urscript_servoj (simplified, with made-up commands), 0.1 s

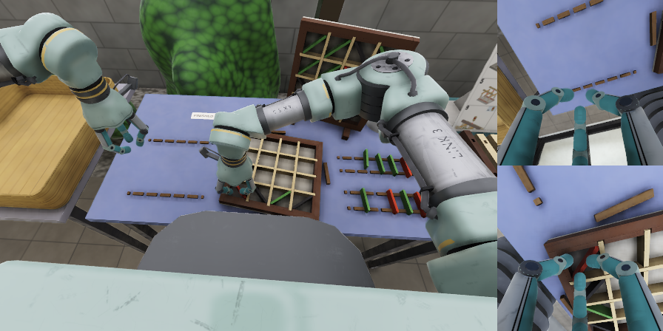R joints 87 2 -110 105 -122 84 -47, 372 61 43, -1 1 -100, 59 -81 -1, 23, tips 0 -20 147, 16 9 146, -17 9 146. L joints 98 65 -98 119 -121 106 -58, 414 328 176, 0 0 -100, 21 -98 0, 21, tips 0 18 147, 17 -9 147, -16 -9 147. Torso joints 378. Base. Camera 94 7 599, 54 4 -84, 7 -100 0
right: servoj([1.5196, 0.0425, -1.9190, 1.8249, -2.1330, 1.4642, -0.8141])
right: rq_move(214)
right: set_thumb([0.000, -0.020, 0.147])
right: set_index([0.016, 0.009, 0.146])
right: set_middle([-0.017, 0.009, 0.146])
left: servoj([1.7139, 1.1265, -1.7140, 2.0735, -2.1087, 1.8498, -1.0048])
left: rq_move(217)
left: set_thumb([0.000, 0.018, 0.147])
left: set_index([0.017, -0.009, 0.147])
left: set_middle([-0.016, -0.009, 0.147])
set_torso([0.378])
set_base([0.000, 0.000, 0.0000])

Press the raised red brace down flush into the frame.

right: servoj([1.4987, 0.0410, -1.9322, 1.8134, -2.1461, 1.4503, -0.8122])
right: rq_move(210)
right: set_index([0.018, 0.011, 0.147])
right: set_middle([-0.018, 0.010, 0.147])
left: servoj([1.7141, 1.1259, -1.7140, 2.0717, -2.1081, 1.8501, -1.0060])
left: rq_move(218)
left: set_index([0.016, -0.009, 0.147])
set_base([0.000, 0.000, 0.0001])
